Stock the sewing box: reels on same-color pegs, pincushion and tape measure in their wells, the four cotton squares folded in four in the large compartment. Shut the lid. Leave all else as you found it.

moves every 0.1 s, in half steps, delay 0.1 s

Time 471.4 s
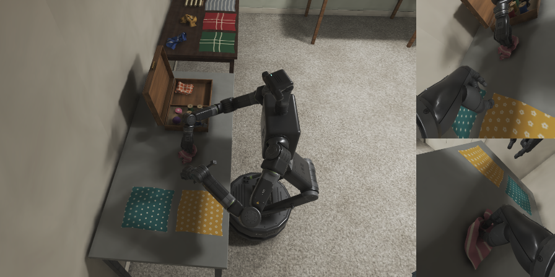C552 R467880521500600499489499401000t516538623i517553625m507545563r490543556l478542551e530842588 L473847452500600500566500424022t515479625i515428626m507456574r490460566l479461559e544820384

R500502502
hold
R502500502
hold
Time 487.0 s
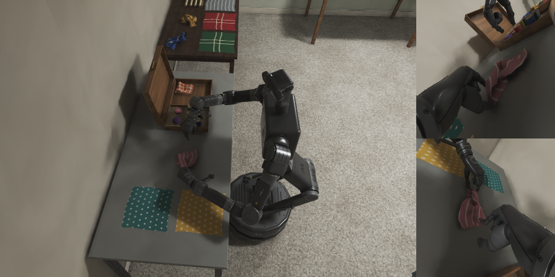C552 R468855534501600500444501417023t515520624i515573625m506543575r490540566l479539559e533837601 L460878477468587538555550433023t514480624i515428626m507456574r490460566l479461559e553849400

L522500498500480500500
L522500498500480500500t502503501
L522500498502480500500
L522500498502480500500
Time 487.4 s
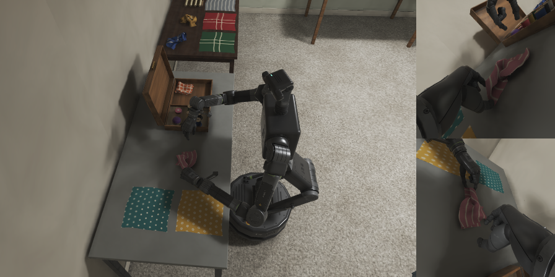C552 R468855534500600500444501417023t515520624i515573625m506543575r490540566l479539559e533837601 L464878475463587534564550441022t515479625i515428626m507456574r490460566l479461559e560852400

L522500498500480500500
L522500496500480500500t501504500
L522500496500480500500
L522500496500480500500t501504499
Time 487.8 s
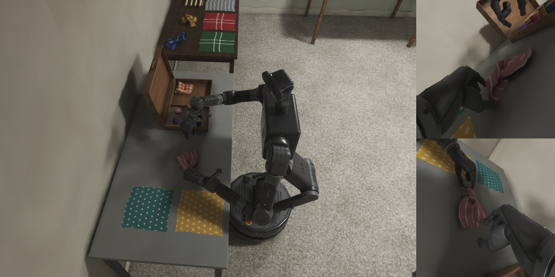C552 R468855534500600500444501417023t515520624i515573625m506543575r490540566l479539559e533837601 L468878474459587528572550452022t516479625i515428626m507456574r490460566l479461559e569859406

L520498498500482500500
L512498499t500503500
L504498500500496500500
Lt499501500
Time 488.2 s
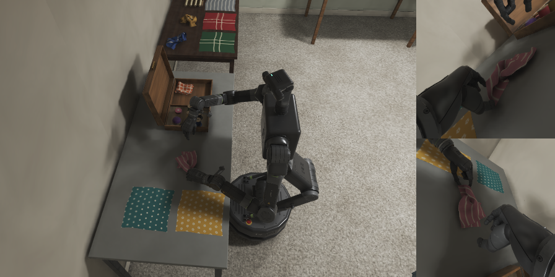C552 R468855534500600500444501417023t515520624i515573625m506543575r490540566l479539559e533837601 L470878473457587525575550457024t516481624i515428626m507456574r490460566l479461559e574863411

hold
Rt500502500
R500500498t500504500i500496500 Lt498500500
R498500496500496502500t500504500
R495502492500492502500
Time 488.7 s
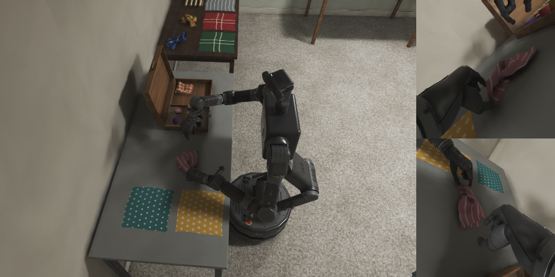C552 R468855533500600501446500416018t515524624i515570625m506543574r490540566l479539559e533837601 L470878473457587525575550457024t515481624i515428626m507456574r490460566l479461559e574863411

R493504489500488504500t500505499i500497499m500500499 Lt499500500
R488506483500486504500t500499500i500501500m499500500 Lt499499501
R486506481500482504500t500502500i500498500
R486508479501482506500t501507499i501493499m500500498r500500498l500501498
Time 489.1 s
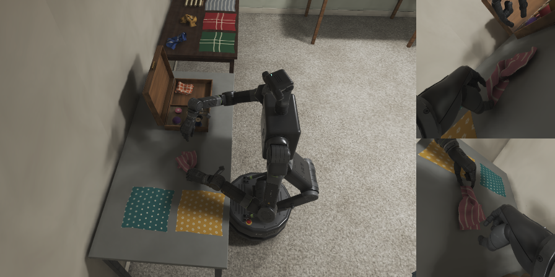C552 R466856530498600501453500412016t515525624i515569625m506543574r490540566l479539559e531837598 L470878473457587525575550457023t514480625i515428626m507456574r490460566l479461559e574863411

R486508477501480506500t501514497i502486497m501500497r500500497l501500497
R486510477503480506500t499497501i499502501m500500501r500500501l500500501 Lt500500499
R486508479503480506500l500500502
R486508479501480506500t499491502l500500502
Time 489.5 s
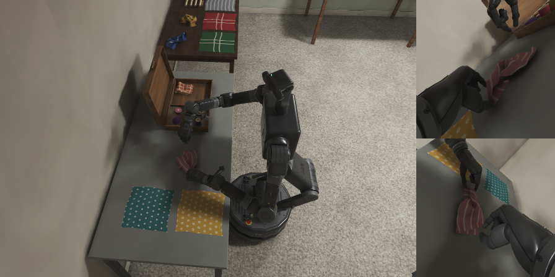C552 R462859526494600502466499406012t515528624i515566625m506543574r490540565l479539559e528836593 L470878473457587525575550457022t514479624i515428626m507456574r490460566l479461559e574863411

R488508479500480504500
R488508479500482504500 Lt501500500
R486508479501482506500
R486508479501482506500
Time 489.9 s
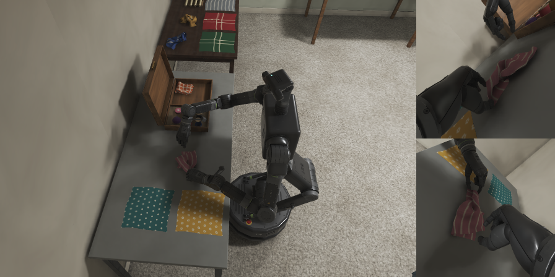C552 R459861521490600501480499402016t515525625i515569626m506543575r490540566l479539560e525835589 L470878473457587525575550457022t515479624i515428626m507456574r490460566l479461559e574863411

R486508479501480506500
R486508479501480506500
R486508481501480506500
R488508481501482506500
